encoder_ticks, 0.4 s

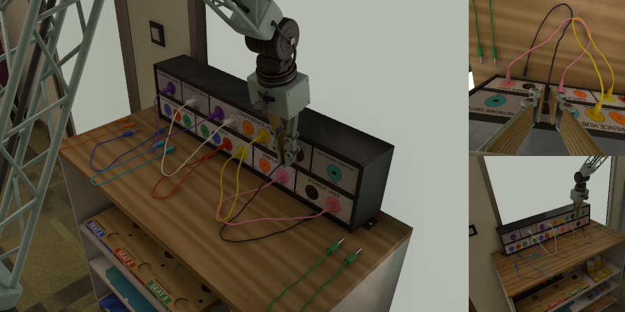R joints 87 25 108 -1 35 4, 69 -767 170, 0 -22 -98, 100 0 0, 11. Torso joints 49. Base. Camera -547 -4 817, 61 -57 -56, -69 -73 0
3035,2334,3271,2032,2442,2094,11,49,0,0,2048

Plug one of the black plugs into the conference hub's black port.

3036,2336,3263,2040,2449,2079,0,49,0,0,2048
